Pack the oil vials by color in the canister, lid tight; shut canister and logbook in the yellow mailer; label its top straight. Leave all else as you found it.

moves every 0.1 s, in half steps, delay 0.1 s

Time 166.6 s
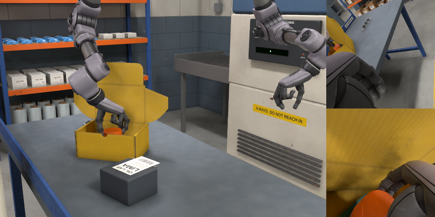C515 R455607572500600500583500556059t514510624i524583626m505585625r488543555l472540551e425515620 L612586581500600500596500471028t515475624i522432625m505432626r489460566l473462559e609520643

Rt503530495i499486499m499485498 Lt500501500i500499500m500499499
Rt501511500i500495500m500495500
R500498500t500499500i500501500m500501500 Lm500499500
hold
R500498500i500501500
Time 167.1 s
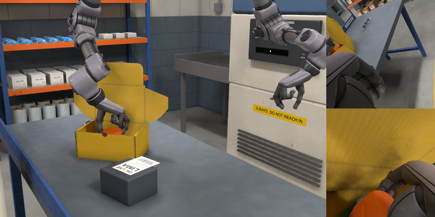C515 R455607572499600500583500556063t514508625i524585626m505587625r488543555l472540551e425515620 L612586581500600500596500471030t515475624i522431625m505431625r489460566l473462559e609520643

R500492500t500500499i500501500m500501500 L497498499500498500500
R500470500t500498500i500503500m500503500 L486490493498482504500
R499448498t501494500i501506500m500507500r500499503l500499502 L471480485496464505500
R500432493500506500500t501491500i501509500m500509500r500497506l501498505 L460472478495452508500
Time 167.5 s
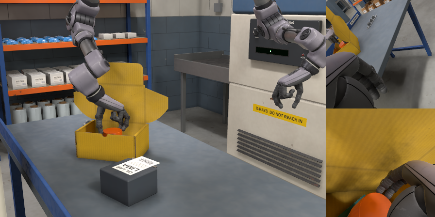C515 R455603572499600500583501556067t514506624i524587626m505589625r488543555l472540551e423514621 L610585579499600499598501480030t515475624i522431625m505431625r489460566l473462559e610519645

R503430479503518501500t501494500i501506500m500506500r500498508l501497506 L452468474494444509500
R511456447506544501500t500498500i500502500m500502500r500499506l500499505 L448466471492438510500
R518486417508568502500t500501500i500499500m500499500r500500504l500500504 L449464473492436510500
R521502403508578502500m500498500r500500503l500500502 L451464472492438510500
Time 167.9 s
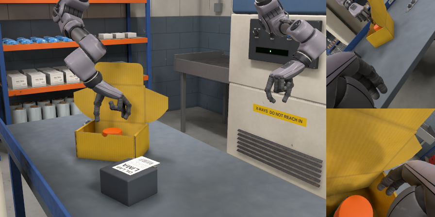C515 R457591564498600503593500536080t515499624i525594626m505596625r489540564l473538557e412507619 L600578574495600494598506521030t515475624i522431625m505431625r489460566l473462559e613513654

R520502402508580502500i500499500m500497500 L449466473492440510500
R514502422506564501500 L458472479494452509500
R512502445503546501500 L471480485494466506500
R508504469500526500500 L485490491497480502500
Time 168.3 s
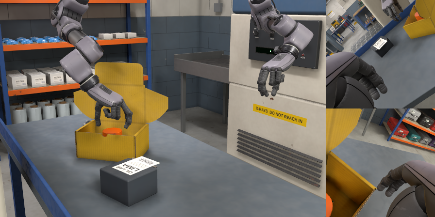C515 R460592546500600510599501485078t515500624i525593626m505593625r489540566l473538559e412510612 L590571569492599487581514557030t515475624i522431625m505431625r489460566l473462559e607511664

Rl500500501
R500500500
R501500502500500500500
hold
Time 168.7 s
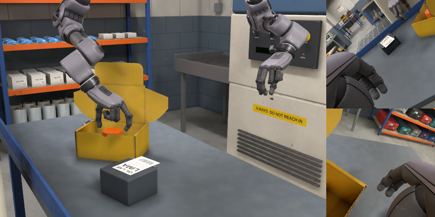C515 R461592543501600510598501478077t515501624i525593626m505593625r489540566l473538560e414511611 L589570568493599486578515561030t515475624i522431625m505431625r489460566l473462559e603511666

B500499499
B497496493
B493489480
B487481466
B482474452
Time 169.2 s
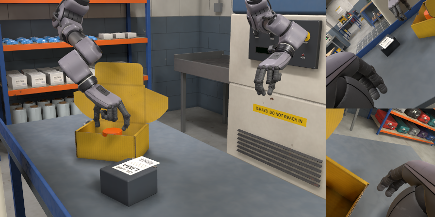C515 R458592545501600510597501476077t515501624i525593626m505593625r489540566l473538560e412511615 L586570567492599486579515559030t515475624i522431625m505431625r489460566l473462559e602511664

B478469442
B474464433
B472461427
B471461427
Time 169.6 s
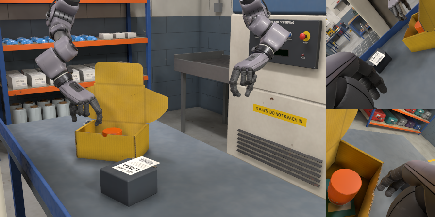C515 R432592562503600509591501460077t515501624i525593626m505593625r489540566l473538560e398511638 L562570561490599487588515545030t515475624i522431625m505431625r489460566l473462559e594511655

B471461427
B473463431
R500500500 B476466436
B479472446
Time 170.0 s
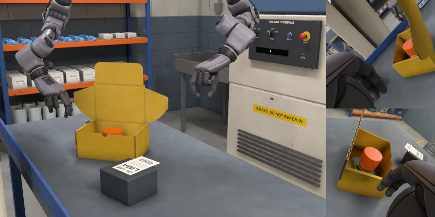C515 R403592590505600509580501441077t515501624i525593626m505593625r489540566l473538560e387511671 L530570561488599490596515525030t515475624i522431625m505431625r489460566l473462559e582512645

B483477457
B489484471
B495492484
hold
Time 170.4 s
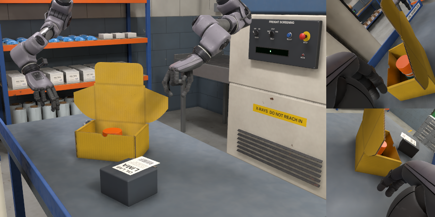C515 R389592610506600508572501430077t515501624i525593626m505593625r489540566l473538560e384511692 L511570564486599492598515511030t515475624i522431625m505431625r489460566l473462559e574512640

hold
hold
hold
hold
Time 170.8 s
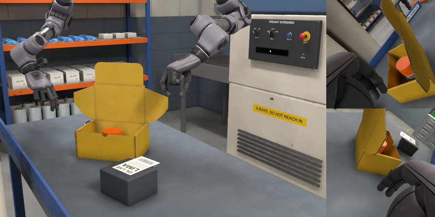C515 R389592610506600508571501430077t515501624i525593626m505593625r489540566l473538560e385511693 L511570563486599492598515511030t515475624i522431625m505431625r489460566l473462559e574511640

R502498499499502498500t500501500i500501500 L498498501501498502500
R516488495497514492500t500505500i500497500m500496500 L489490509506486506500
R531476492496528486500t500508500i499494500m500492500 L481482519510472512500
R544466491494540480500t500510500i499491500m500490500 L475484528516460518500
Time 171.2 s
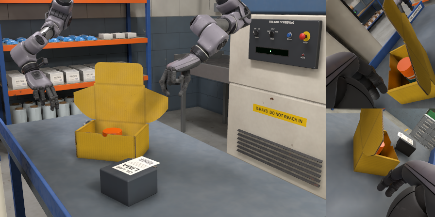C515 R390591609509599506568499427075t515502624i525593626m505592625r489540566l473538560e385510694 L509569564485599493597516515030t515475624i522431625m505431625r489460566l473462559e574511641

R552460488491548475500t500511500i499490500m500489500 L473488532520450523500
R555458486491550475500t500511500i499489500m500489500 L474492531521446525500
R556458488491550475500t500510500i499489500m500489500 L481494529521448525500
R557460485490548473500t500509500i499489500m500495500 L487496525521448525500
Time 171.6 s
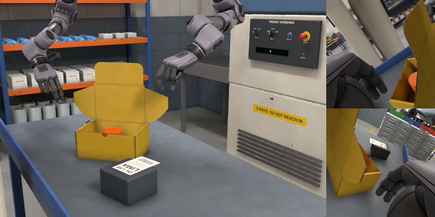C515 R401583606526597496539486409050t515515624i524580626m505579625r489540566l473538560e391507702 L503566571471596499582526550030t515475624i522431625m505431625r489460566l473462559e569508654

R555460486490548473500t500502500i500495499m500495500 L490498525519448526500
R556460488491550475500t500502500i500496499m500496500 L496502524519448526500
R555462489492548477500t500499500m500499500 L501506521517450522500
R544468491494538480500t501509499i500494500m500497499r500500499l500500499 L504512517512460519500
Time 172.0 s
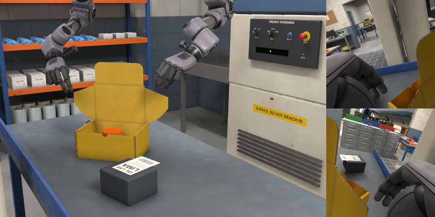C515 R414573603539589477499475403034t515521624i523571625m505571625r489540566l473538560e413505709 L501566576453588498551529581030t515475624i522431625m505431625r489460566l473462559e561503668

R531476492495526484500t500501500i500501500m500499500r500499500 L503516512509472513500
R517488494497514492500t500502500i500501500 L503512505504486507500
R506498498499504498500t500498501 L500504500501496502500
R500500500l500500501
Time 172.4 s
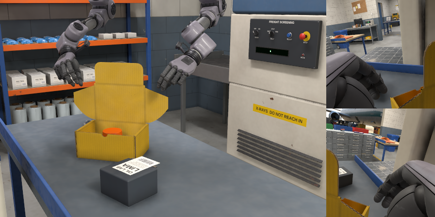C515 R421568600542584465476473407029t515525624i522569625m505569625r489540566l473538559e433502709 L501568579445583493529527592030t515475624i522431625m505431625r489460566l473462559e554500675

L498500501
R502502499t500503499m500499500r500501500 L498502501t500499500i500501500m500502500
R509514499497498499500t500506499i500497500m500495500 L492514503497502499500t500496500i500504500m500505500
R515528497 L485526503496502500500m500505500
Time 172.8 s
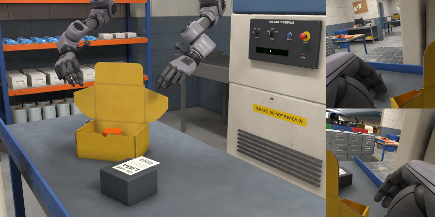C515 R422568600542584465476473407030t515525625i523569625m505569625r489540566l473538560e433502709 L501568579445583493528527592029t515475624i522431625m505431625r489460566l473462559e554501675

R518534495497498499500i500497500m500495500 L481532503t500496500i500504500m500505500
R520532494t500503500i500497500m500495500 L481532503t500497500i500504500m500505500
R514526496i500497500m500495500 L484526505t499497500i500504500m500505500
R511518498t500502500i500497500m500495500 L491516504t499497500i500504500m500505500
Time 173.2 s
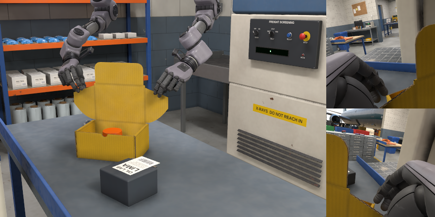C515 R425574599543583464477471407019t515530624i522566625m505563625r489540566l473538560e435505706 L497574579445583491529529591019t516471624i522436625m505438625r489460566l473462559e548504675

Rt500503500i500497500m500495500 L497508502t500497500i500504500m500505500
Ri500497500m500495500 Lt500497500i500504500m500505500
R500500500t500503500i500496500m500495500 L500500500t500497500i500505500m500505500
Rt500503500m500495500 Lt500497500i500505500m500505500
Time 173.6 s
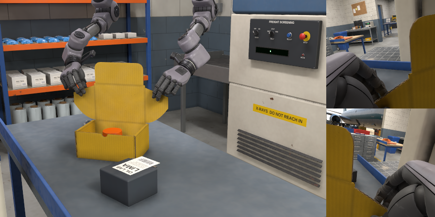C515 R427577599543583464477471407011t515533624i522562625m505556625r489540566l473538560e437505705 L496577580445583491529529591010t515467624i522441625m505444626r489460566l473462559e546505674

Rt500503500i500496500m500496500 Lt500496500i500505500
Rt500503501i500496501 Lt500496500i500505500
Rt500503500i500496500m500500499 Lt500498500i500504500
Rt500504500i500495500m500501500 Lt501491497i500505498m500506497r500500499l500500499
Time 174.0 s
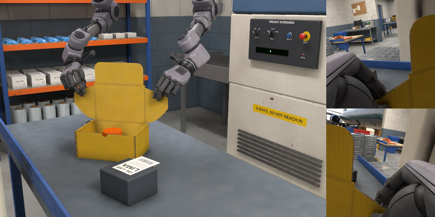C515 R427577599543583464477471407003t515536624i521558625m505552626r489540566l473538560e437505705 L496577580445583491529529591001t515464624i521446626m505449626r489460566l473462559e546505674

R499500498501496502500t500502499i500498499m500498499 L499500498499504498500t502480492i499509495m500510494r500500497l500500497
R498500494503492505500t501511496i500494498m500493497r500500499l500500498 L497500495500510496500t503473487i499513493m500513492
R497498488504482509500t502520492i499489496m500488494r500500497 L494498487498520489500t503475488r500500497l500500498
R498498482503468515500t503527488i499486494m500486492l500500497 L493498481495532484500t503475489i499514494m500513493r500500497l500500498
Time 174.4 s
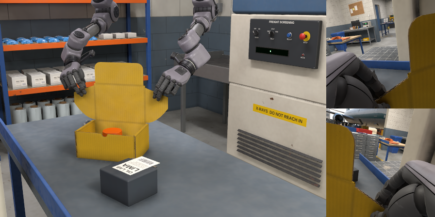C515 R427577599542584466481472406000t516538624i521555625m505551625r489540566l473538560e436506704 L496577580446584493533528590000t515461623i521447625m505450625r489460563l473462557e546506674

R500498474502454522500m500487493r500500497 L485496476491546482500t503476489l500500498
R504498466500442526500r500500497l500500498 L480496472486558478500r500500497l500500498
R509498466497434528500l500500498 L476498473483566478500
R513498468492432529500r500500497l500500498 L470498479480568480500m500511493r500499497l500499498
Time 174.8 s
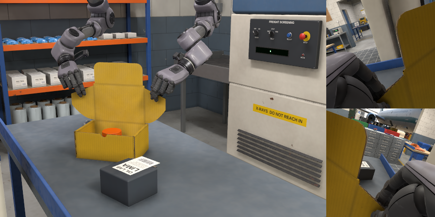C515 R426577594538590480516473405000t515539624i521553625m505549625r489540562l473538556e431514697 L494577575458591503563527573000t515462623i521448625m505452625r489460560l473462555e548513664

R519500471487430528500 L469498484475570483500
R524500475483430525500r500501497l500501498 L467500490471570488500
R528502477482432521500 L465500494474568493500i499512495r500499499l500499498
R531504478486436511500 L462502496482564497500
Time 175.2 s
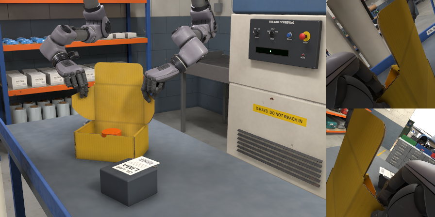C515 R429576589525596488565474429000t515539624i521552624m505550626r488541559l473538554e429523682 L488576572472596503593526526000t515462623i521449625m505451625r488459557l473462553e542522651

R533504481493442504500i499489495m500486491r500501498l500501498 L460504500491560501500t503475489m500513492r500499499l500499499
R537504483500448500500 L460504504500554500500
R530508481510460494500 L466508498512538500500i499511495m500515491r500499499l500499500
R512514474522482490500t505526488i499491496m500483489r500501499l500501499 L476514485524516497500
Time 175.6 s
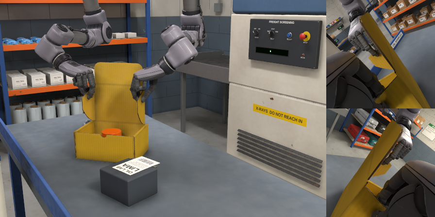C515 R435577584524597493591475466000t514540624i521551624m505553627r488542556l472539552e433528665 L481577571476597507595525481000t514461623i521450624m505449626r488458556l472460551e528529639

R498520468531500489500 L484518472532500491500t505475489i499509495m500517489
R496524467537508491500 L490522466536492489500
R493528467538510490500t506526488i499492497m500481488 L491526468537490488500
R493530471537510491500 L492528469537490488500
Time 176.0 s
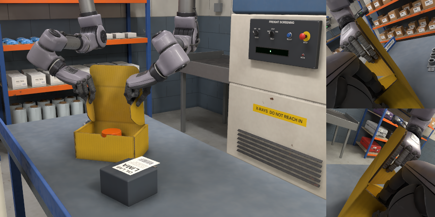C515 R435580579530594515591476466000t513540624i521551624m505553627r488543555l472540551e428531650 L477580567482594528595524482000t513461623i521450624m505448627r488457555l472460551e522532623

R493534474538510492500 L492532472537490488500
R497536476538510492500 L494534475535490487500
R495538477539510494500 L493536478535490485500
R495540482537510495500 L494538480535490485500t506475489i499508497m500518488
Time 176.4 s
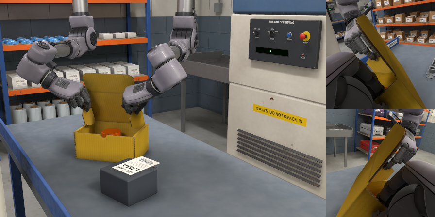C515 R433585573537585538587482455000t513540624i521551624m505554627r488543555l472540551e420531636 L477585560488585552598518493000t513461623i521450624m505448627r488457555l472460551e520532608

R496542483537510495500 L495538482535490485500
R497544485538510497500 L496542483534490483500
R498542489535508499500t507525488m500480487 L494538487530492483500
R498536494528508499500 L495532492525494487500
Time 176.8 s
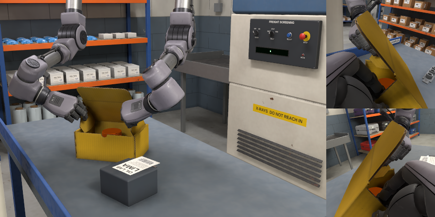C515 R431592569543569558584494446000t514540624i521551624m505553627r488543555l472540551e413528620 L476593556494569572600506502000t513462623i521450624m505448627r488457555l472460551e516528591

R502526499519506500500 L495522496516496492500
Lt507475489m500519488
hold
L496504505499498498500
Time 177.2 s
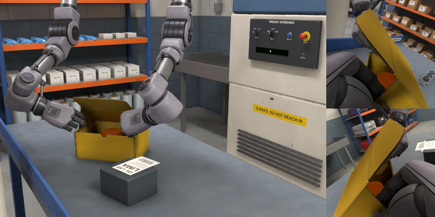C515 R430596568545560567583501444000t514540623i521551624m505553627r488543555l472540551e410524610 L476597555497560580600499505000t514462623i521450624m505448627r488457555l472460551e513524580

hold
L496502505500498500500
Rt503513495i500496498m500489494 Lt503487495i500504498m500510494
R507504503t499500500i500499500m500499500 L495502503t501500500i500501500m500501500
Rt500499500i500501500m500501500 Lt500501500i500499500m500499500
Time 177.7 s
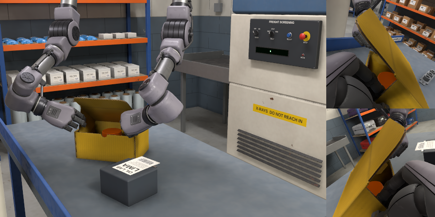C515 R430596568545560566582501443000t514539623i521551624m505553627r488543555l472540551e410524610 L476597555497560580600498505000t514462623i521450624m505448627r488457555l472460551e513524580

R504504502i500501500 L496500500i500499500
R503502501t501500500i500502500m500501500 Lt500499500i500498500m500499500
R502500499m500501500 L497498499t501500500i500498500m500499500
R500494493t501496499i500505500m500505499r500500501 L497492492t501503499i501494500m500495499r500500501
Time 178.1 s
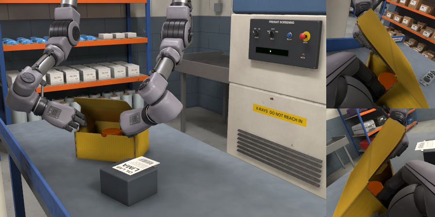C515 R430596568545560566582501443002t514536624i521553624m505555627r488543555l472540551e410524610 L476596555497560580600498505002t513465624i521449624m505447627r488457555l472460551e513524580

R497484481t501492500i501509501m500510499r500498505l500499504 L493482478t501508500i501490501m500489499r500502505l500501504
R491474468498502501500t501487500i501512501m500512499r500499505l501497505 L496472464496494498500t501512499i501487501m500487499r500501505l501503505
R485466458492506503500t500489501i501512501m500510500r500499505l501498506 L504464455491482497500t501513500i501488501m500489500r500501505l501502506
R480466461482512505500t500495500r500499505l500499504 L522464460482468495500t501506500r500501505l500501504
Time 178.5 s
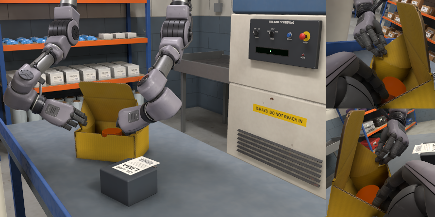C515 R430593564545560566582501442019t515528624i522562625m505564626r488542559l473539554e410523608 L475593550496561579600498507020t514473624i522439625m505437626r488459559l473461554e513523579

R478472469469518508500t499500500m500502500r500499505l500500503 L538468466476454492500t500500501m500497500r500501505l500500503
R475476476462524510500t500501500r500499504l500500502 L545470474472446490500t500496500i500498500r500501504
R474476478460526511500 L547472477470442491500t500496500l500500501
R473476477460526511500 L544472476470442491500t500498500
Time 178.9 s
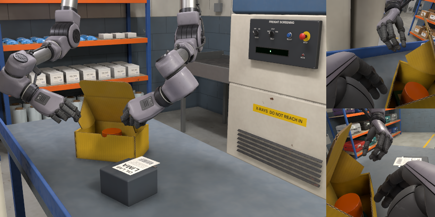C515 R425587555548575546574493433030t515524624i522569625m505569626r489541565l473538559e409527618 L481586542478574564593496538032t515478624i522431625m505430626r489460565l473462559e526530595

R477476475460526511500 L543472475470444491500
R475476476460526511500 L543470475469444489500
R476478477460526511500 L543472477469442489500
R476480477460524511500 L540474477469444489500
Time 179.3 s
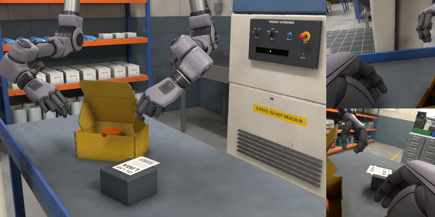C515 R419582549546588512561478424030t515524624i522569625m505569626r489540566l473538559e408531633 L490580535463587532569502572031t515476624i522431625m505430626r489460566l473462559e540531615

R476480477458524513500 L540474474469444489500
R479482478462522510500 L535478477470450491500
R485486484472518508500 L528484484476460492500
R491492489482512505500 L517490489484474494500
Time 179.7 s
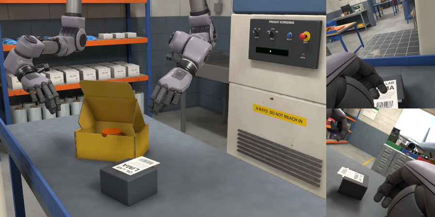C515 R414578543537590478551460424030t515524624i522569625m505569626r489540566l473538559e409532645 L498574529464593498536516592031t515476624i522430625m505430626r489460566l473462559e539529631

L507496493493488497500
R499500498498502501500
hold
hold
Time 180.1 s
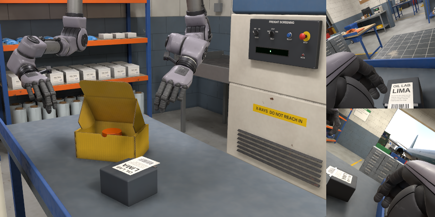C515 R412577541534589469548455424030t515524624i522569625m505569626r489540566l473538559e410532647 L500573527467593487526522594031t515476624i522430625m505430626r489460566l473462559e535529635

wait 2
R502500499
hold
R502500499
hold
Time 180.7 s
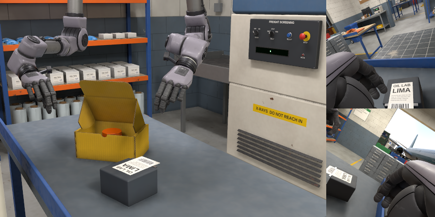C515 R413577541534589469547455424030t515524624i522569625m505569626r489540566l473538559e410532647 L500573527467593487526522594031t515476624i522430625m505430626r489460566l473462559e535529635

hold
B500501498
B500505491
B499510480
B499514469
B499518460
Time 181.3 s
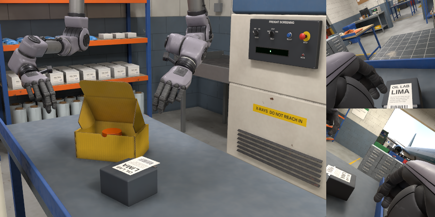C515 R412577542533589468545455423030t515524624i522569625m505569626r489540566l473538559e412532649 L499573525466593488529522593031t515476624i522430625m505430626r489460566l473462559e537529633

B498523451
B498527442
L503500501 B498531434
B499533429
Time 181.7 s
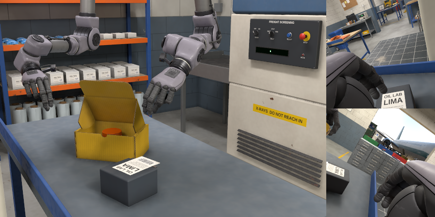C515 R408577550528589463534455417030t515524624i522569625m505569626r489540566l473538559e423532655 L491573521465594493542522588031t515476624i522431625m505430626r489460566l473462559e544529622

B499535426
B499536423
B499537419
B499536420
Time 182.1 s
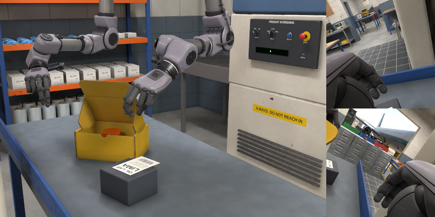C515 R403577562519589458515455412030t515524624i522569625m505569626r489540566l473538559e442532661 L479573515465594501560522577031t515476624i522430625m505430626r489460566l473462559e553529602

B498536422
B498535424
B499534426
B499532432
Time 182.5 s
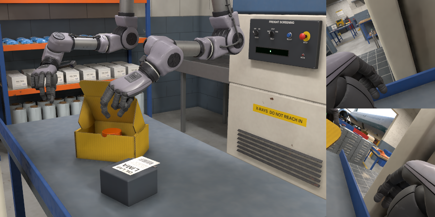C515 R402577576509589455493455411030t515524624i522569625m505569626r489540566l473538559e463532664 L464573513466594509577522561031t515476624i522430625m505430626r489460566l473462559e557529580

B499528440
B498524448
B498520456
B499516464
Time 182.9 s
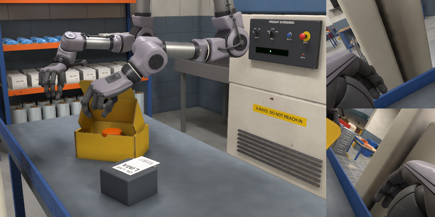C515 R403577587500589454477455414030t515524624i522569625m505569626r489540566l473538559e480532662 L453573513468594516586522545031t515476624i522430625m505430626r489460566l473462559e556529562

B499511476
B499507486
hold
hold
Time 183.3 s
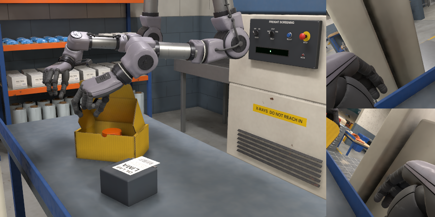C515 R405577592496589454470455416030t515524624i522569625m505569626r489540566l473538559e487532660 L448573514470593518590522538031t515476624i522430625m505430626r489460566l473462559e555529554

hold
hold
hold
R510504527497498502500t500498500i500503500m500503500 L503494512514494496500
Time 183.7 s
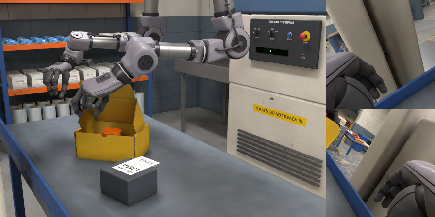C515 R405577592496589454470455416030t515524624i522569625m505569626r489540566l473538559e487532660 L448573514469593518590522538031t515476624i522431625m505430626r489460566l473462559e555529554

R523508554491494504500t500494500i501506500m500506500 L508486528530488491500
R547518570484490505500t500491500i501509500m500509500 L511482543542484485500
R566524562478486510500t500489500i501510500m500510500 L511480543546482483500
R581530552472482511500t500489500i501511500m500511500 L513478542547482481500
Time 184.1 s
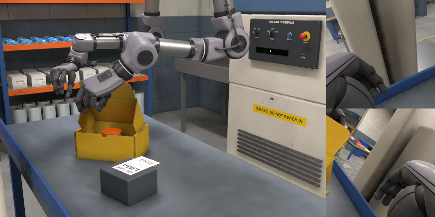C515 R410578601496586449475449418041t515519624i523575626m505575626r489540566l473538559e489530673 L450571520474590534588508548031t515476624i522431625m505430626r489460566l473462559e554529555

R586532542469480511500t500491500i501509500m500509500 L513480546550482482500
R591534527467480512500 L513480546550482482500
R592534514465480513500 L515480545549482480500
R593534504465480513500 L515482545547482481500
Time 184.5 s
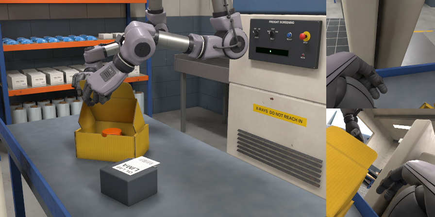C515 R429585609497572431491431428064t515507624i524587626m505587626r489540566l473538559e493526686 L452565531478576561579477557031t515476624i522430625m505430626r489460566l473462559e554529556

R591532494467480512500 L515482545549482483500
R591532479467480512500 L515482545550482482500
R588534467470478512500 L515482545550482482500
R580530451472480511500 L514482548550480482500
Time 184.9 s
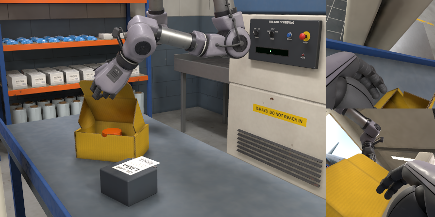C515 R448591608501553415507415447065t515507624i524587626m505587626r489540566l473538559e494528681 L456561542477553582566446553031t515476624i522430625m505430626r489460566l473462559e556529555

R569524441477482508500 L516484547547482484500
R549518440484486505500 L513486539539486487500
R527508449492492503500 L507490526527490490500
R511502469 L503494515516494495500
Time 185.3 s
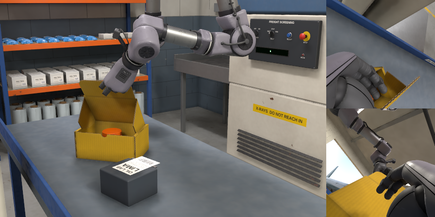C515 R463596597507538408518408464065t515507624i524587626m505587626r489540566l473538559e489531666 L459556552470526592551423538031t515476624i522430625m505430626r489460566l473462559e560527556

hold
R501500497500498500500
hold
hold
